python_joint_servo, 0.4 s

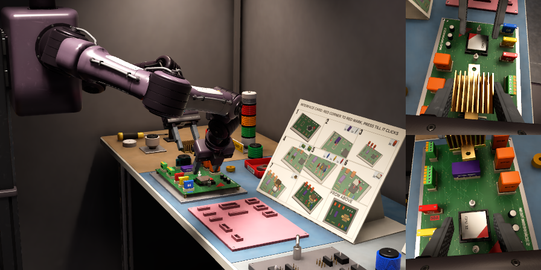R joints 67 54 -86 96 -53 15 -142, 478 -122 70, -1 61 -79, 100 2 0, 54. L joints 44 35 -50 98 -71 -9 -135, 474 6 108, 5 -64 -77, -100 -7 0, 50. Torso joints 806. Base. Camera -169 -1740 643, 35 90 -26, 93 -37 0
right.servo_j([1.170, 0.942, -1.500, 1.668, -0.926, 0.270, -2.473])
right.gripper.move(0.054)
left.servo_j([0.775, 0.612, -0.881, 1.711, -1.236, -0.157, -2.350])
left.gripper.move(0.050)
torso.move(0.806)
base.move(0.000, 0.000, 0.000)

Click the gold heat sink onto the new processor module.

right.servo_j([1.247, 1.112, -1.464, 1.685, -1.044, 0.413, -2.563])
left.servo_j([0.851, 0.399, -0.980, 1.573, -1.203, -0.235, -2.334])
left.gripper.move(0.035)
